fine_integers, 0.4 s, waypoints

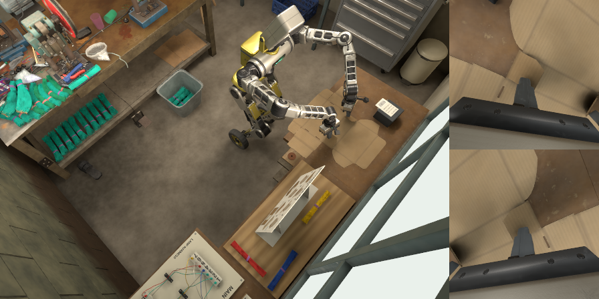R 592 -63 47, 27 1 -96, -23 -97 -8, 0. L 588 138 47, 27 -1 -96, 26 -96 8, 0. Base. Camera 792 -1040 1697, -33 27 -91, 71 70 -5
59213,-6331,4697,-30471,3691,-4146,0,58773,13829,4741,30381,4218,4153,0,0,0,0

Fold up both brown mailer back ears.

49160,-10225,5780,-31222,1084,-1979,13,48592,17266,5852,31232,1628,1941,0,-10,-2,1
